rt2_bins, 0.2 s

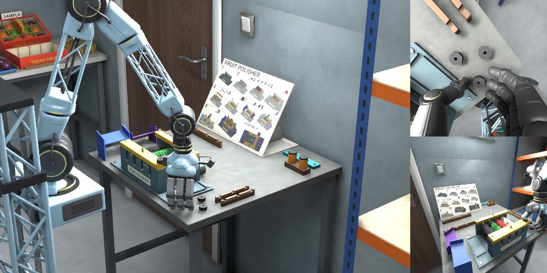R 400 -230 28, -1 0 -100, -74 -67 1, 35, tips 0 -30 176, 30 28 178, 0 28 178, -30 28 178. Base. Camera -761 -1801 1104, 57 72 -40, 78 -62 0

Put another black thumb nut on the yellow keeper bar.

0 128 128 124 128 128 128 196 128 128 128 128 128 128 128 128 128 128 128 128 128 128 128
